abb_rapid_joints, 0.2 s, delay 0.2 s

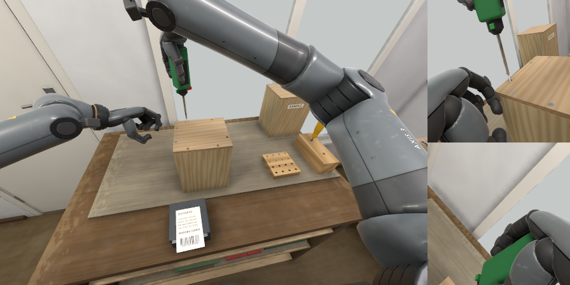R joints 93 39 -51 95 68 -93 54, 600 34 411, 3 -1 -100, 96 29 2, 35, tips 8 20 122, 26 69 124, 6 74 124, -15 76 121. L joints 49 88 -41 127 101 -35 22, 539 125 253, -2 -46 -89, -82 52 -25, 8, tips 17 -30 107, 25 -64 109, 6 -44 75, -13 -40 66. Torso joints 635. Base. Head -8 43. Camera 132 -11 575, 73 -10 -68, -14 -99 0
T_ROB_R: MoveAbsJ [92.5,39.0,-50.6,95.5,68.0,-93.1,54.3], vmax, fine, tool0;
T_ROB_R: g_MoveTo 34.8;
T_ROB_R: Set_thumb [7.9,20.3,122.3];
T_ROB_R: Set_index [25.6,69.2,124.2];
T_ROB_R: Set_middle [5.6,74.0,124.5];
T_ROB_R: Set_ring [-15.1,75.5,120.9];
T_ROB_L: MoveAbsJ [48.5,87.8,-41.1,127.2,101.0,-35.3,21.9], vmax, fine, tool0;
T_ROB_L: g_MoveTo 7.6;
T_ROB_L: Set_thumb [17.2,-29.5,107.4];
T_ROB_L: Set_index [25.5,-63.6,108.8];
T_ROB_L: Set_middle [5.6,-43.7,74.5];
T_ROB_L: Set_ring [-13.1,-40.1,66.4];
Set_torso [634.5];
Set_base [0.0,0.0,0.0];
Set_head [-7.8,42.9];

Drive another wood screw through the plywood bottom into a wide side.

T_ROB_R: MoveAbsJ [91.3,39.1,-51.1,96.1,67.3,-92.3,54.5], vmax, fine, tool0;
T_ROB_R: g_MoveTo 20.1;
T_ROB_R: Set_thumb [18.5,67.3,102.2];
T_ROB_R: Set_index [23.9,44.2,114.7];
T_ROB_R: Set_middle [5.6,58.9,120.2];
T_ROB_R: Set_ring [-14.1,67.8,120.0];
T_ROB_L: MoveAbsJ [48.7,87.4,-41.3,126.7,101.0,-35.6,21.7], vmax, fine, tool0;
T_ROB_L: g_MoveTo 7.8;
T_ROB_L: Set_thumb [17.2,-28.8,107.9];
T_ROB_L: Set_index [25.5,-63.7,108.7];
T_ROB_L: Set_middle [5.6,-43.5,74.3];
T_ROB_L: Set_ring [-13.3,-40.4,65.8];
